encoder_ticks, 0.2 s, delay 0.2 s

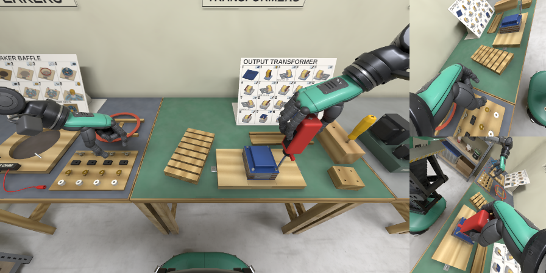R joints 66 76 -48 115 119 -83 -51, 380 -235 249, -1 -1 -100, 0 100 -1, 36, tips 16 22 124, 22 73 126, 4 73 125, -13 66 122, -28 67 109. L joints 9 57 8 121 85 -83 -14, 401 264 166, -12 -12 -99, -71 70 1, 26, tips 15 -18 125, 15 -75 126, 6 -43 74, -10 -40 66, -22 -39 60. Torso joints 281. Base. Head 0 42. Camera 120 0 516, 68 0 -73, 0 -100 0
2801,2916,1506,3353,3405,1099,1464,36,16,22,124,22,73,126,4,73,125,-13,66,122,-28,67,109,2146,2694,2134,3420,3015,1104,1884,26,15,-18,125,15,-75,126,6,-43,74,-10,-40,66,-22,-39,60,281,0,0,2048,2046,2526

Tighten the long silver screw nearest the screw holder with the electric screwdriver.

2797,2914,1504,3347,3404,1100,1458,21,19,54,113,21,53,120,5,60,121,-13,66,122,-28,67,109,2149,2694,2131,3419,3015,1104,1885,26,15,-18,125,15,-75,126,6,-43,74,-10,-40,66,-21,-39,60,281,0,0,2048,2046,2526
